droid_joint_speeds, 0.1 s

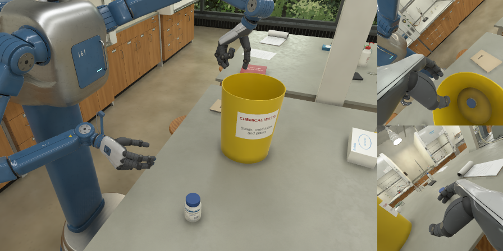R joints -18 38 -49 136 -60 -61 152, 470 -93 1113, 72 60 -34, 65 -76 1, 89, tips 21 12 176, 33 122 178, 9 122 178, -14 57 94, -30 55 84. L joints 114 36 -115 80 123 -110 -151, 722 309 1400, 15 0 -99, 97 -19 14, 72, tips 21 -20 176, 33 -113 178, 9 -113 178, -14 -57 94, -31 -56 84. Torso joints 648. Camera 973 -872 1875, -31 77 -56, 93 38 0

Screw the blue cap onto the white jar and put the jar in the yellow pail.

done
